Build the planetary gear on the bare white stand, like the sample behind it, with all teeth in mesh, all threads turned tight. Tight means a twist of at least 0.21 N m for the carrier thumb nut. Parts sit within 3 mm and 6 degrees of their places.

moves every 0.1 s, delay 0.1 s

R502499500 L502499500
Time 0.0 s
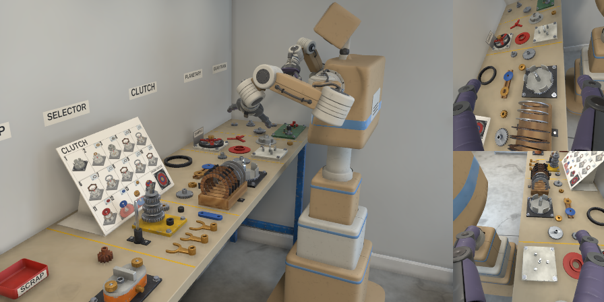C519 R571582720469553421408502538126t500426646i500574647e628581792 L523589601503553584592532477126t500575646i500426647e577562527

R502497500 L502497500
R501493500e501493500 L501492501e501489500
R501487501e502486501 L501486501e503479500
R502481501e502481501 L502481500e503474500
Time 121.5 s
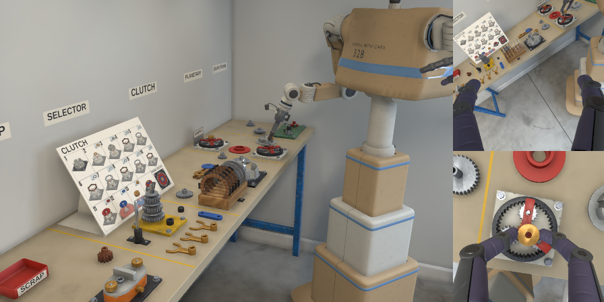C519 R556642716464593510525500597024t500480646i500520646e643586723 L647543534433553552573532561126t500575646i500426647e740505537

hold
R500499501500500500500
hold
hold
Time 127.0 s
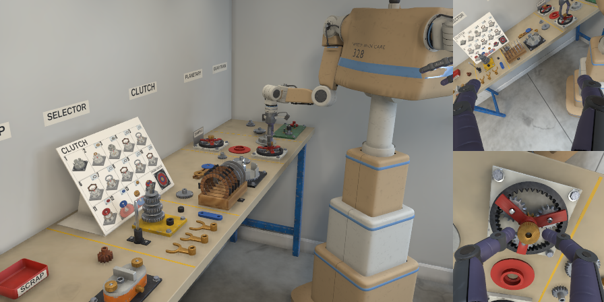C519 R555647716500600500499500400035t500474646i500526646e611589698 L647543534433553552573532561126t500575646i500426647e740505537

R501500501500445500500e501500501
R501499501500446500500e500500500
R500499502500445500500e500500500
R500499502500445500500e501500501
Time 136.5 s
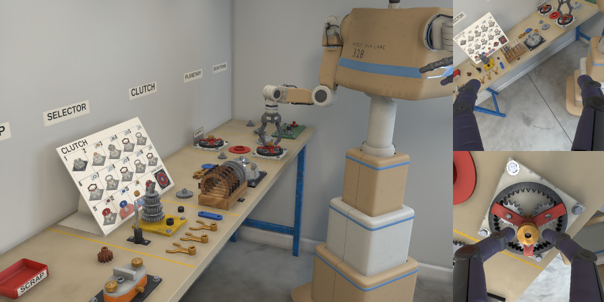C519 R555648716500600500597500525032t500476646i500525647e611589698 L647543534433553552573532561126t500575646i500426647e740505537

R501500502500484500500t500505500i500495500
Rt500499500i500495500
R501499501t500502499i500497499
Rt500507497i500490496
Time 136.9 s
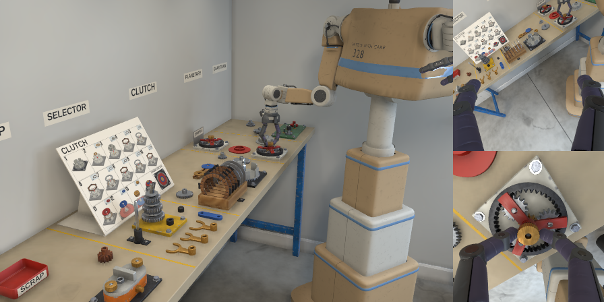C519 R555648716500600500590500544027t500477646i500521647e611589697 L647543534433553552573532561126t500575646i500426647e740505537

R500499501500503500500t500513496i500484494
R500499501500514500500t500514495i500481492
R500499501500527500500
R501499501500542500500i500481493
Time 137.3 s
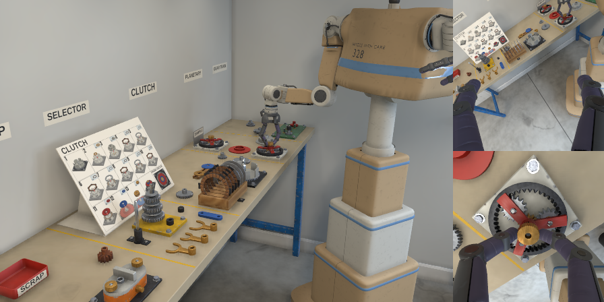C519 R555648716500600500595500531024t500479645i500520646e612590698 L647543534433553552573532561126t500575646i500426647e740505537

R501499501500553500500
R500499502500557500500
R500499502500558501500
R501499501500560501500
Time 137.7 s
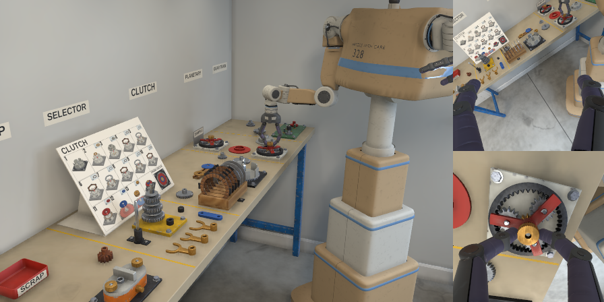C519 R555648716501600500590500456024t500479645i500520646e616590700 L647543534433553552573532561126t500575646i500426647e740505537

R501499502500558500500
R500499502500558500500
R500499501500559500500
R501499501500559500500
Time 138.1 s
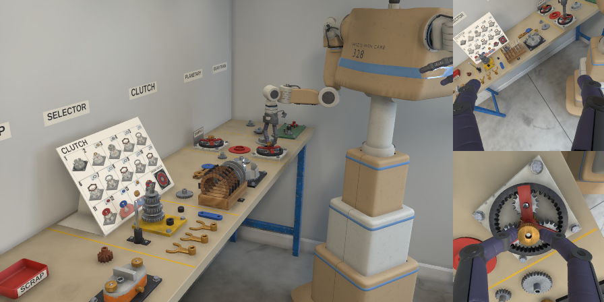C519 R555648716500600500525500403024t500479645i500520646e620591703 L647543534433553552573532561126t500575646i500426647e740505537

R501499502500558500500
R501499502500558501500
R501499501500557501500
R501499501500559500500
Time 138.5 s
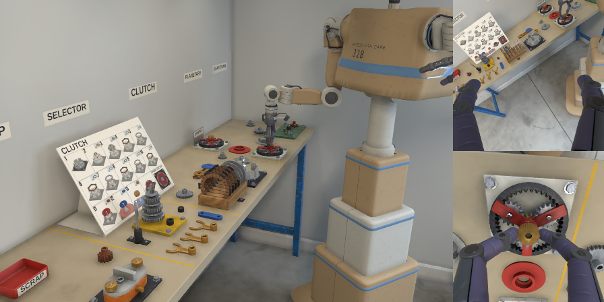C519 R555648716500600500443500418024t500479645i500520646e622591706 L647543534433553552573532561126t500575646i500426647e740505537

R501499502500559500500
R500499502500558500500
R501499501500558500500
R501499501500557500500
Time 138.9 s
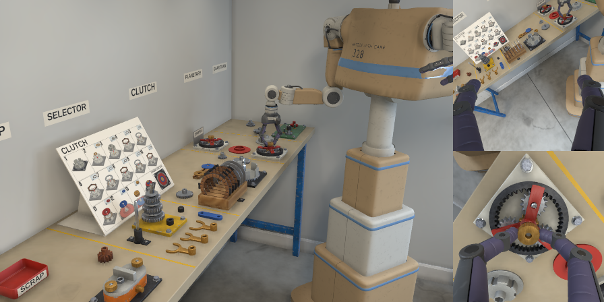C519 R555648716500600500400500490024t500479645i500520646e623591709 L647543534433553552573532561126t500575646i500426647e740505537

R501499502500559500500
R501499502499558500500
R501499501500558500500
R501499501500558500500
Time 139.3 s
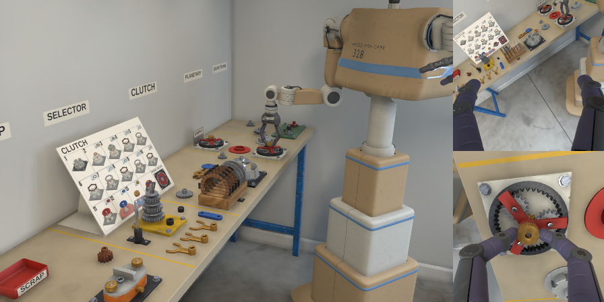C519 R555648716500600500428500570024t500479645i500520646e622591712 L647543534433553552573532561126t500575646i500426647e740505537

R501499502500558500500
R501499501500559500500
R500499501500559500500
R500499501500558500500
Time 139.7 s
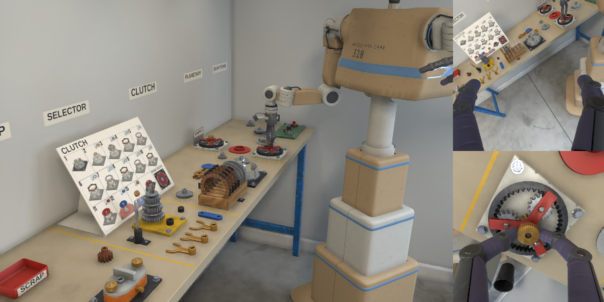C519 R555648716500600500505500600024t500479645i500520646e619591716 L647543534433553552573532561126t500575646i500426647e740505537

R501499501500559500500
R501499501500558500500
R500499502500558500500
R500499501500559500500
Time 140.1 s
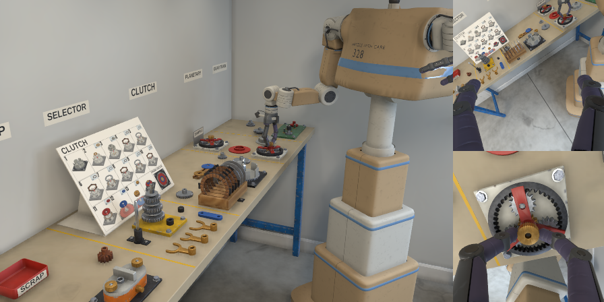C519 R555648716500600500580500561024t500479645i500520646e616590719 L647543534433553552573532561126t500575646i500426647e740505537

R501499501500556500500t500510497i500486495e495499503
R500499502500545500500t500503499i500495498
R500499502500529500500t500499500i500501500e500500499
R500499501500515500500t500497500i500503500
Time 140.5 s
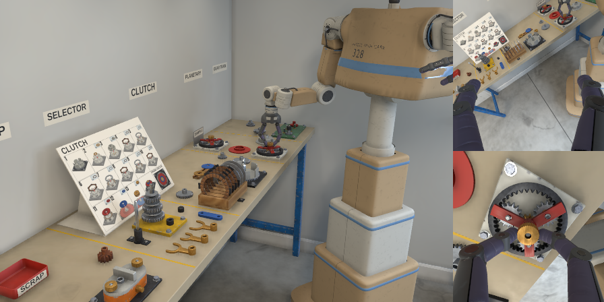C519 R555648716500600500600500493025t500479646i500520646e614589720 L647543534433553552573532561126t500575646i500426647e740505537

Rt500496500i500504500
Ri500503500
Rt500499500i500503500
R501500502500498500500t500499500
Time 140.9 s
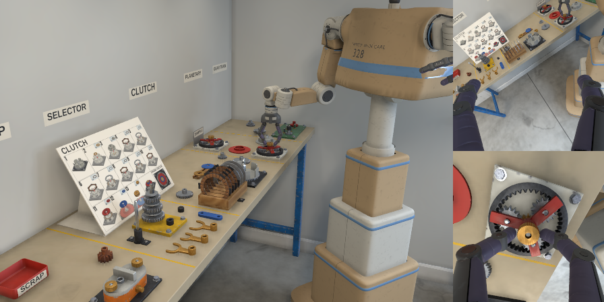C519 R555648716500600500599500484033t500475646i500524647e614589720 L647543534433553552573532561126t500575646i500426647e740505537

R501499502500486500500
R501499501499472500500i500501500
R500499501499458500500t500499500
R500500501500448500500
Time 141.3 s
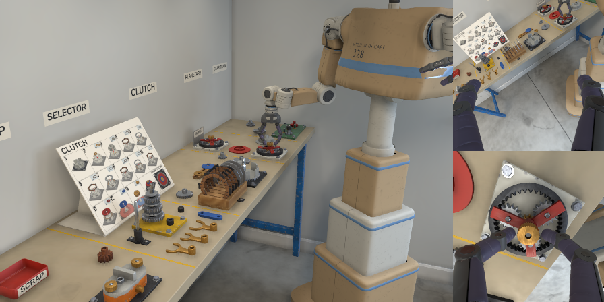C519 R555648716500600500599500513035t500474646i500526647e616590718 L647543534433553552573532561126t500575646i500426647e740505537

R501500501500443500500
R501499501500441500500
R500499502500443501500
R500499502499441501500
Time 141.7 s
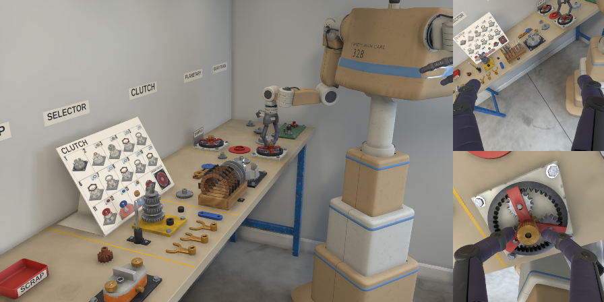C519 R555648716501600501557499582036t500473646i500526647e620590715 L647543534433553552573532561126t500575646i500426647e740505537

R501499501499442500500
R501500501500442500500
R500500501500442500500
R500499501500442500500
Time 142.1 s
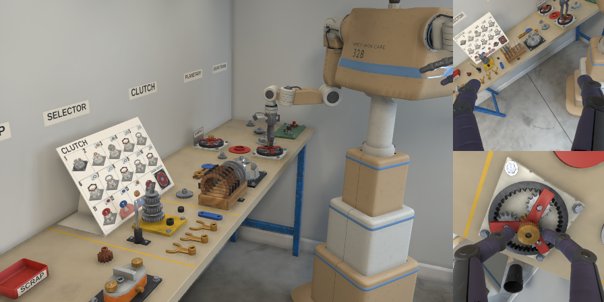C519 R556648716500600500475500597036t500473646i500526647e622591712 L647543534433553552573532561126t500575646i500426647e740505537

R500499502499441500500
R501499502499441500500
R500499501500441500500
R500500501500442500500
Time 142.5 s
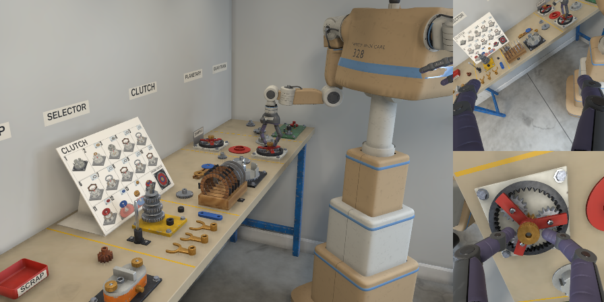C519 R556648716500600500410500543036t500473646i500526647e623591709 L647543534433553552573532561126t500575646i500426647e740505537

R500500502499442500500
R500499502499441500500
R500499501500442500500
R501499501500442500500
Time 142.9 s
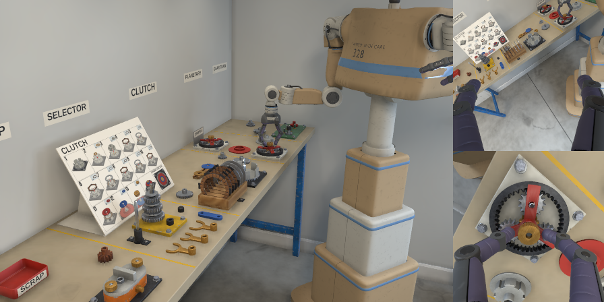C519 R555648716500600500409500459036t500473646i500526647e622591706 L647543534433553552573532561126t500575646i500426647e740505537

R501500501500443500500
R500499501500441500500
R500499501500442500500
R500499501500442500500
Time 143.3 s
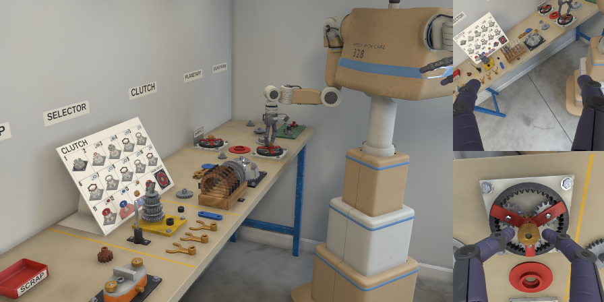C519 R555648716500600500461500408036t500473646i500526647e620591704 L647543534433553552573532561126t500575646i500426647e740505537

R500499501500442500500
R501500501500442499500
R501500501500441499500
R500499502500442500500
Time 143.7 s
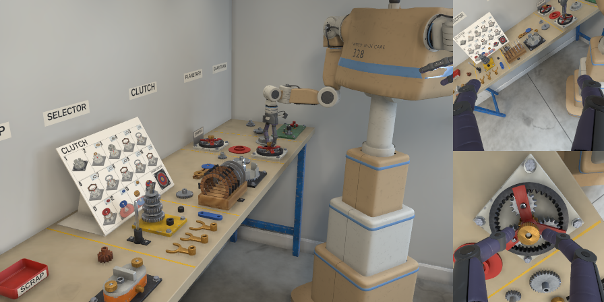C519 R555648716500600500554500416036t500473646i500526647e616590701 L647543534433553552573532561126t500575646i500426647e740505537

R500499501499442500500
R501499501500443500500
R501499501500441500500
R500499502500444500500t500504500i500495500e494499498
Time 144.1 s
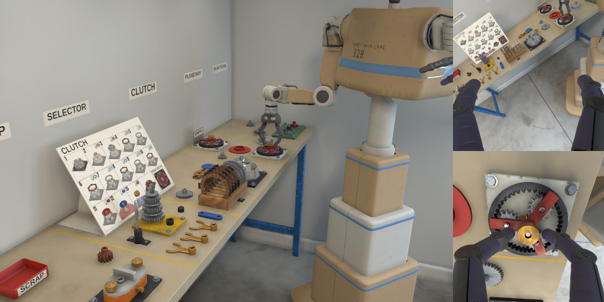C519 R556648716500600500599500487036t500473646i500526647e611589698 L647543534433553552573532561126t500575646i500426647e740505537

R500499502500456500500
R500499502500470500500t500504500i500495500
R500500501500485500500t500504500i500495500e500500500
Rt500504500i500499500
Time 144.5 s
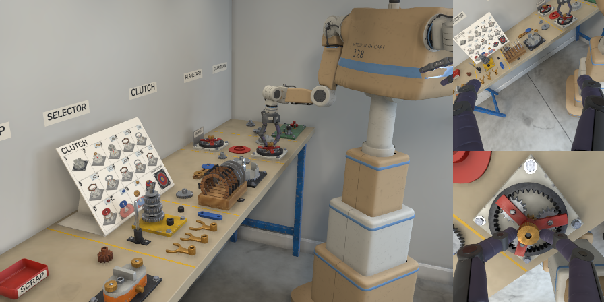C519 R555648716500600500591500542028t500477646i500522647e610589698 L647543534433553552573532561126t500575646i500426647e740505537

Rt500501501
Rt500504499i500492498
R501499502500503500500t500509497i500484495
R501499502500514500500t500513495i500479492
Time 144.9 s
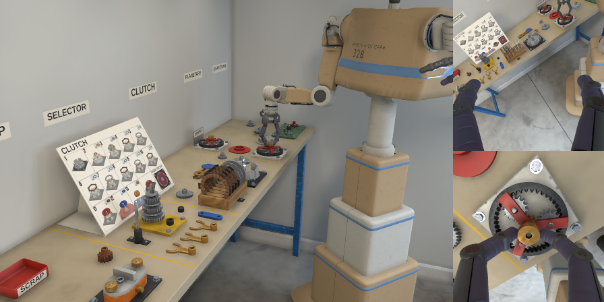C519 R555648716500600500590500544026t500479646i500521647e611589698 L647543534433553552573532561126t500575646i500426647e740505537

R501499501500527500500
R500499501499542500500t500514495i500480492
R500499501499553500500
R500499501500557500500
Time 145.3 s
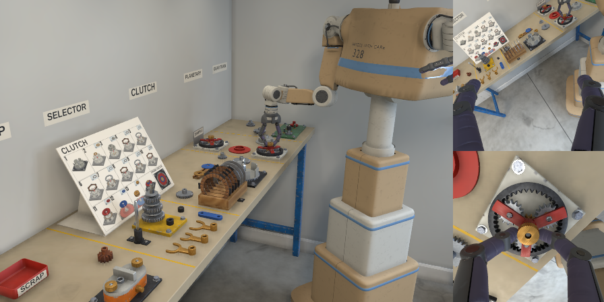C519 R555648716500600500600500498023t500479646i500519646e614590699 L647543534433553552573532561126t500575646i500426647e740505537

R500499502500559500500
R500499502500558500500
R501499502500559500500
R501499502500557500500
